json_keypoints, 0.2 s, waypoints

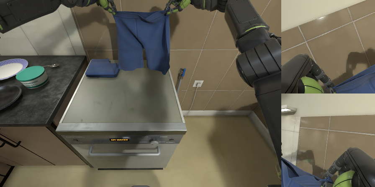R 740 -117 389, 19 75 -64, 76 30 58, 0, tips 14 38 123, 17 52 124, 7 45 63, -10 43 56, -22 42 51. L 740 115 389, 49 -41 -77, -80 13 -59, 0, tips 15 -38 125, 17 -50 125, 6 -45 63, -10 -43 56, -22 -42 51. Base. Head 0 46. Camera 106 0 529, 69 0 -72, 0 -100 0
{"right": {"points": [718.1, -206.7, 465.6, 732.8, -119.9, 383.3, 748.1, -113.9, 394.8], "thumb": [14.4, 38.0, 123.4], "index": [16.8, 52.0, 124.1], "middle": [6.6, 44.9, 62.9], "ring": [-9.7, 42.7, 56.0], "little": [-21.7, 41.6, 51.1]}, "left": {"points": [680.7, 163.8, 481.0, 732.0, 116.4, 382.9, 748.0, 113.7, 394.6], "thumb": [14.7, -38.0, 125.0], "index": [16.9, -50.3, 125.2], "middle": [6.3, -44.9, 62.9], "ring": [-10.0, -43.2, 55.8], "little": [-21.9, -41.8, 50.6]}, "base": [0.0, 0.0, 0.000], "head": [0.000, 0.801]}

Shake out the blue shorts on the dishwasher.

{"right": {"points": [718.0, -207.0, 465.8, 732.8, -120.3, 383.5, 748.0, -114.3, 395.0], "thumb": [20.3, 73.7, 104.4], "index": [23.7, 20.3, 103.9], "middle": [6.6, 44.9, 62.8], "ring": [-9.9, 42.4, 55.8], "little": [-21.4, 41.5, 51.6]}, "left": {"points": [680.5, 164.0, 481.3, 731.9, 116.6, 383.2, 747.9, 113.9, 394.9], "thumb": [20.6, -78.8, 102.0], "index": [24.7, -13.5, 101.3], "middle": [6.3, -44.6, 63.1], "ring": [-10.2, -42.8, 55.8], "little": [-21.3, -41.0, 51.3]}, "base": [-0.2, 0.0, 0.000]}
